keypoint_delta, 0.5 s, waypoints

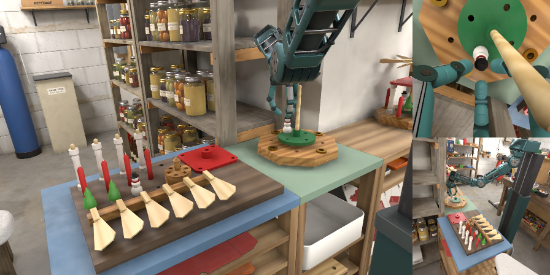R 243 288 927, 3 100 -5, -86 0 -51, 27, tips 0 -22 152, 20 11 152, -19 11 152. Base. Camera 1213, -2 36 93, 100 6 0

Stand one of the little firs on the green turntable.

R422486455500501510498501498t500499500i500500500m500500500 B500500500
